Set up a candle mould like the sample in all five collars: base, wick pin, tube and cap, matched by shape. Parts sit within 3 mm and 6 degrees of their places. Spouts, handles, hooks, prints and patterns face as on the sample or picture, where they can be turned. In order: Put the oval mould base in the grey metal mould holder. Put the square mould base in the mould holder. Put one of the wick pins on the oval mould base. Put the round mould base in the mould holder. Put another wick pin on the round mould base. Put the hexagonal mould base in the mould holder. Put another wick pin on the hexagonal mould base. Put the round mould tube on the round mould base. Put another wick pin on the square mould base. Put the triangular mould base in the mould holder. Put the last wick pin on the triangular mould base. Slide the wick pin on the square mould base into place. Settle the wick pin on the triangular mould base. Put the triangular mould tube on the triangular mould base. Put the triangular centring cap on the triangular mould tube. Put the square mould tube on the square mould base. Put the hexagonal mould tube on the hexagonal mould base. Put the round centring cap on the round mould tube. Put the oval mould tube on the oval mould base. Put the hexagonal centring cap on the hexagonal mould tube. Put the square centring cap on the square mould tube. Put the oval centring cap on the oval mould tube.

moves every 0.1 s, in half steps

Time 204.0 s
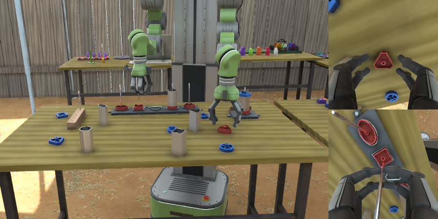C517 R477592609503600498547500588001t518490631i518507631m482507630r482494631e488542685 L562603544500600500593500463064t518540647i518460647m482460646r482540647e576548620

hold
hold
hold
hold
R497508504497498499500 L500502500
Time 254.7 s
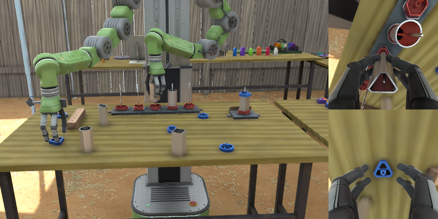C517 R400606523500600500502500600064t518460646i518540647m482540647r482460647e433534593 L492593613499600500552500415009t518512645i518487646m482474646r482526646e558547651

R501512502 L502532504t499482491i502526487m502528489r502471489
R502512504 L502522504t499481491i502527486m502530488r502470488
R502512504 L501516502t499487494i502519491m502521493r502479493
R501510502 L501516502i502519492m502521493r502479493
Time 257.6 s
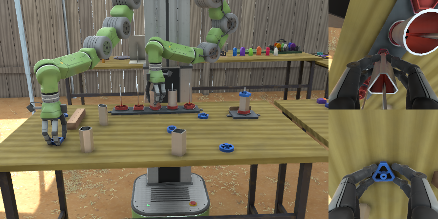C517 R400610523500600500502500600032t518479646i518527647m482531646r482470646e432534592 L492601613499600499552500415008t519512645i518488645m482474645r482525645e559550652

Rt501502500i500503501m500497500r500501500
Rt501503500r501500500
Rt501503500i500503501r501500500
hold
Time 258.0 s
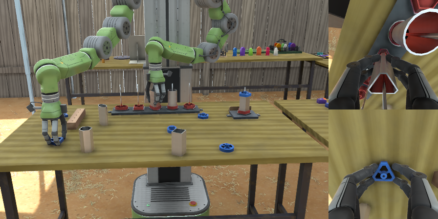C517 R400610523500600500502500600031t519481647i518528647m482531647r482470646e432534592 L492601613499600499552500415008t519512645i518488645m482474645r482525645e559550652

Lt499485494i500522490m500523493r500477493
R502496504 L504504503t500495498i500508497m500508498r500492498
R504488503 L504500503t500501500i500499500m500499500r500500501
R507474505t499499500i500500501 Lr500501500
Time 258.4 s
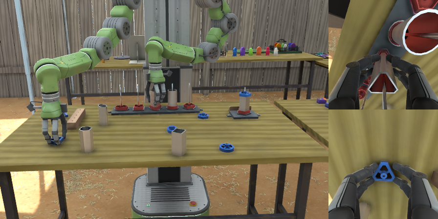C517 R400609523500600500502500600033t519481647i518530648m482531647r482470646e433535592 L492601613499600499552500415011t519513645i518486645m482472645r482527646e559550652

R516460509t498498499i500499500 Lt500502500i500499500m500499500r500501500
R534454520t497498499 Lt500502500i500499500m500499500r500502500
R552452529t497499498r500502500 Lt500508500i500493500m500495500r500505500
R564456538500502500500t498501499 Lt499518500i500481500m500487500r500513500
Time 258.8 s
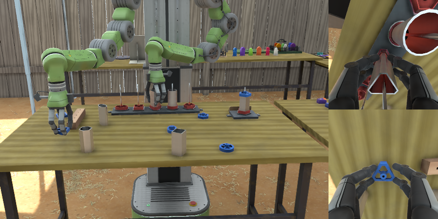C517 R408600527500600499502501600035t516478646i518529648m482530647r482470646e437538598 L492601613499600500552500415020t519518645i518482645m482469645r482530646e559550652

R570460542t500503499 L501498502t499518501i500480501m500485501r500515500
R576464543502502499500 L501490502i500486501m500491501r500510501
R577468545502502499500 L501478502t500506501m500498501r500503501
R576470548502504499500 L501456502m500503500r500497500
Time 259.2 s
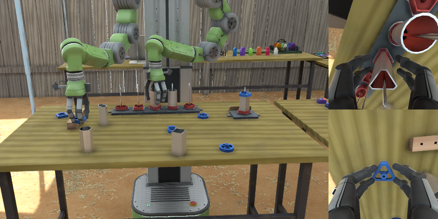C517 R423593536500600499503501600033t517480646i518529648m482531647r482471647e445543608 L492598613499600500552500415053t518534647i518465646m482459647r482542647e559549652

R577470549 L503434501m500504500r500495500
R577470549502502499500 L505416497m500504500r500495500
R577470549502502499500 L513408491m500504500r500496500
R577472549 L527408474
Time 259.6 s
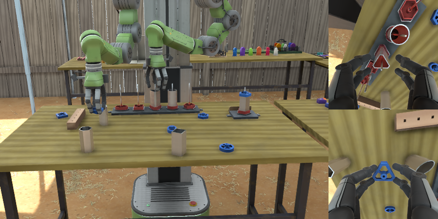C517 R436588544499600499505501600033t517480646i518529648m482531647r482471647e453544618 L493583612499600499552500415054t518535647i518465646m482462647r482537647e557542651

R575474550502502499500 L541418455501498497500
R576476552502504499500 L555442438
R576478552e521482552 L567466427500498500500m500501500e498484496
R575482555 L575488421500498500500e495504491
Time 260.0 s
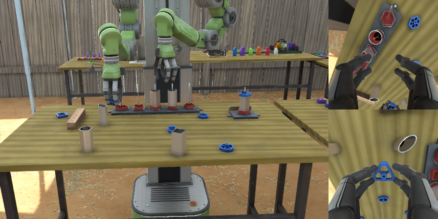C517 R453582556499600499507501600033t517480646i518529648m482531647r482471647e458543629 L506570598499600500553501415054t518535647i518465646m482464647r482536647e557534650

R575482555502502499500 L576500418
R573484556 L576510418499498498500
R573482556502504499500 L576512418
R573482559 L578512417497498499500
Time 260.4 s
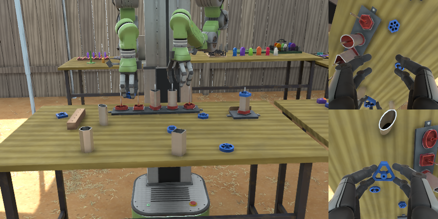C517 R469579567499600499509501600033t517480646i518529648m482531647r482471647e460542639 L521572581499600501554502416054t518535647i518465646m482464647r482536647e555536645

R573482559502502499500e502496524 L578512417497498499500e493508458
R572480557502502499500 L578512417496496497500e497502452
R573482559 L575512416
R571482559502502499500 L575512416499498498500
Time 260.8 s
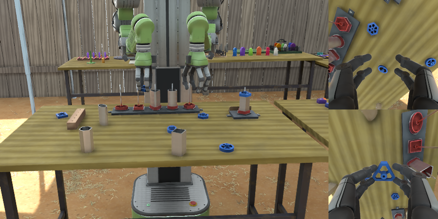C517 R481575577499600499510501599033t517480646i518529648m482531647r482471647e461541646 L535574565499600500556501417054t518535647i518465646m482464647r482536647e554537635

R570484562502504499500 L575512416
R570484562 L577510415497498499500
R570484562 L577510415
R570486562502502499500 L577510415497498499500
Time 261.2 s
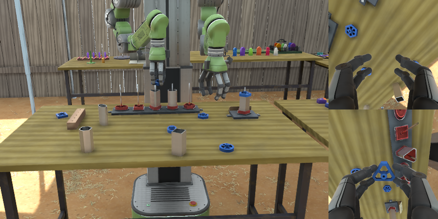C517 R496572589499600499512501599033t517480646i518529648m482531647r482471647e459537651 L550576548499600501556502417054t518535647i518465646m482465647r482536647e556537620

R568490563 L575512416496498497500
R569494565502504499500 L575512416496496497500
R567498566 L575512416
R565498565 L575512416497498499500
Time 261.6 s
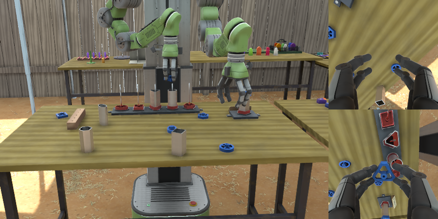C517 R511570603499600500514501599033t517480646i518529648m482531647r482471647e458535651 L568579528499600501558501419054t518535647i518465646m482465647r482536647e561536604

R560500561501502497500 L572516418
R551504552 L561520428497498499500
R542506543500502500500 L550524441
R529506532 L535526460
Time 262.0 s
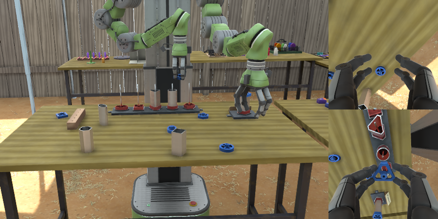C517 R522571613499600499516501599033t517480646i518529648m482531647r482471647e460536650 L580584514499600501559502419054t518535647i518465646m482465647r482536647e568530590

R519506522 L519522476
R507506512 L506514490
R501502506501500497500 L501504497
R499500503 L498502501
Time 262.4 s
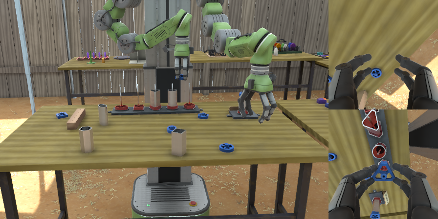C517 R523572615500600499516501599033t517480646i518529648m482531647r482471647e460537649 L582586512499600500559501419054t518535647i518465646m482465647r482536647e569529588

hold
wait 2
R499498503
hold
L495496503
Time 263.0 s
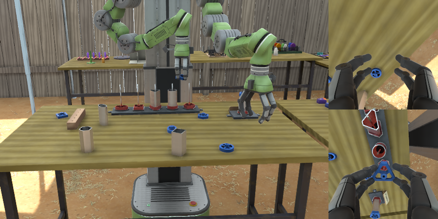C517 R524572615500600500516500599033t517480646i518529648m482531647r482471647e460537649 L582587512499600500559501419054t518535647i518465646m482465647r482536647e569530588

hold
hold
hold
B500500499
B501497490
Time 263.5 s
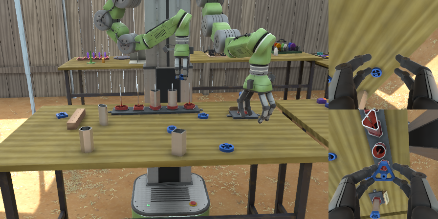C517 R523572615500600500516500599033t517480646i518529648m482531647r482471647e460537649 L582587512499600500559501419054t518535647i518465646m482465647r482536647e569530588

B501493475
B502489457
B502485442
B503482433
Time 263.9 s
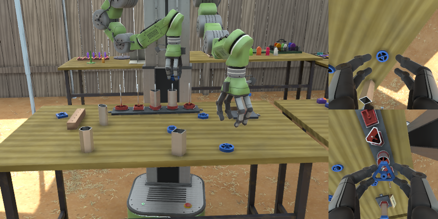C517 R514572613500600500526501596033t517480646i518529648m482531647r482471647e454537654 L561587504499600500550501413054t518535647i518465646m482465647r482536647e556530581

B503482432
B503483437
B502486446
B501490461
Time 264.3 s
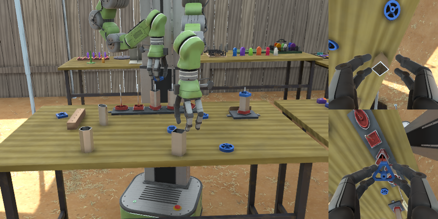C517 R494572612500600500545500589033t517480646i518529648m482531647r482471647e445537663 L518587496500600500532500405054t518535647i518465646m482465647r482536647e532530573

B500495480
hold
hold
hold
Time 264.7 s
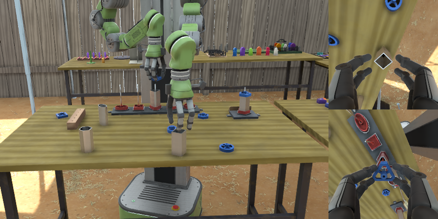C517 R493572612500600500546500589033t517480646i518529648m482531647r482471647e444537665 L515586496499600500530500405054t518535647i518465646m482465647r482536647e527530572

R500500500
hold
hold
hold
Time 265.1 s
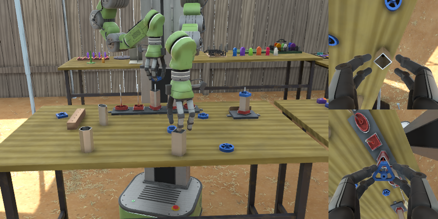C517 R493572612500600500546500589033t517480646i518529648m482531647r482471647e444537665 L515587496499600500530501405054t518535647i518465646m482465647r482536647e527530572

L499498503
hold
hold
L499502503t500496500i500504500m500504500r500496500
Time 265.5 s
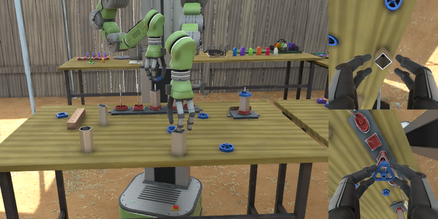C517 R493572612500600500546500589033t517480646i518529648m482531647r482471647e444537665 L515587496499600500530501405054t518535647i518465646m482465647r482536647e527530572

L496504502t500495500i500505500m500509500r500491500
L495506503t500495500m500505500r500494500
L494504501t500494500i500505500m500505500r500495500
L495502503t500495500i500505500m500504500r500496500
